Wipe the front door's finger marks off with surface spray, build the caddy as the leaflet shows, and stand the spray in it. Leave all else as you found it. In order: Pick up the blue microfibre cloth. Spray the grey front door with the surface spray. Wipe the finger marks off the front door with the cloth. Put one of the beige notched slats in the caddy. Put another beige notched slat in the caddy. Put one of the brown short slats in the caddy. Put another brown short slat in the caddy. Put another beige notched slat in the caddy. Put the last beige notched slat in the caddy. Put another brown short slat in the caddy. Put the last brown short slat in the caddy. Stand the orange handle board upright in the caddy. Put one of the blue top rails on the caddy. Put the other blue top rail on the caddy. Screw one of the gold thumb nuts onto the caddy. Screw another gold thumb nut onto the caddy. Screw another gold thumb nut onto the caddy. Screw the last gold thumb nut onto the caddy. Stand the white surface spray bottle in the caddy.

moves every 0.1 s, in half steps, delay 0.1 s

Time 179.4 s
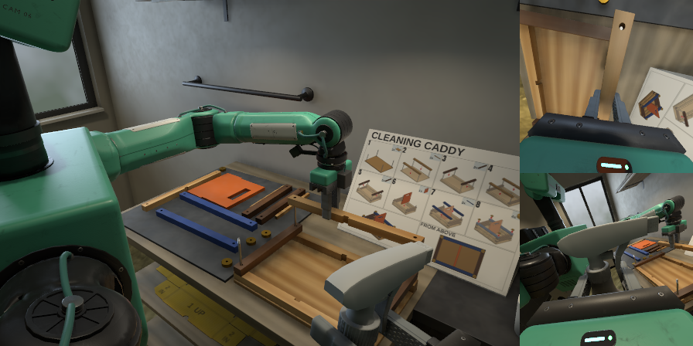C524 R513567317442500581580517557051e481556205 L535614442500600500567500574023e455570489

L504496501
L498498502
L492498501
L496498499
L501498496
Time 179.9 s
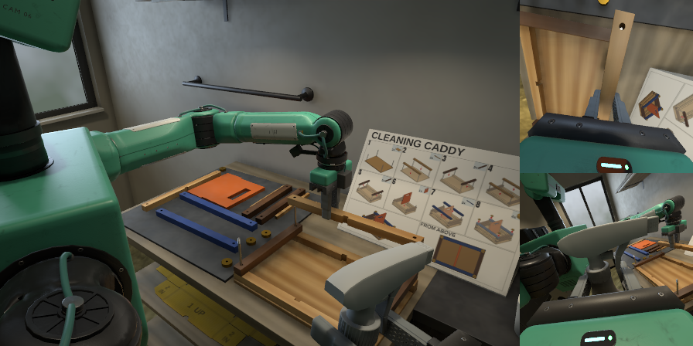C524 R513567317442500581580517557051e481556205 L535614442500600500567500574023e455569489

L500498500
L497498505
L496498501
L495498495
L500498498
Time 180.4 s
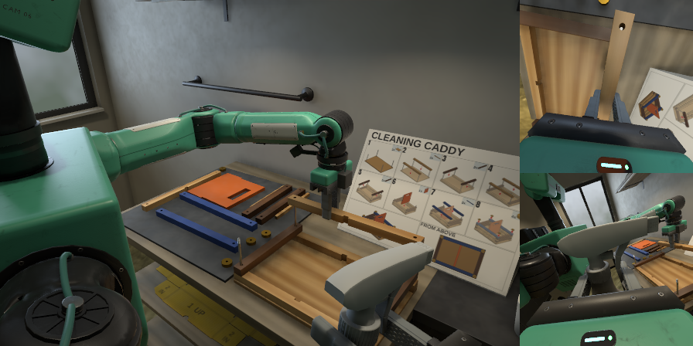C524 R513567317442500581580517557051e481556205 L535615441500600501567500574023e455569489

L501498506
L499498504
L492498499
L493500497
L497500496
